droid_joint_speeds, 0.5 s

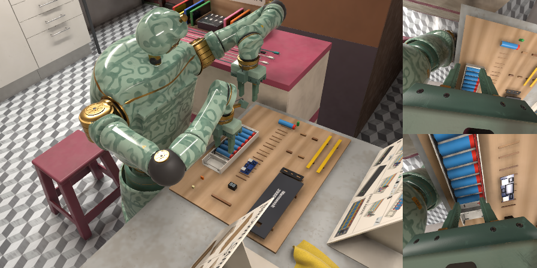R joints 111 11 -82 114 136 -119 -125, 408 10 54, 0 0 -100, 100 -2 0, 44. L joints 140 53 -92 134 157 -115 28, 381 196 138, 0 0 -100, 100 -2 0, 44. Torso joints 152. Base. Camera 916 -653 851, -51 55 -66, 78 62 -8

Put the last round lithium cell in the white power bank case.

[0.21, 0.51, 0.12, 0.14, 0.39, -0.16, -0.22, 0.60, -0.15, 0.07, -0.05, -0.48, -0.09, -0.24, -0.35, 0.29, 0.000, 0.000, 0.000, 0.000]
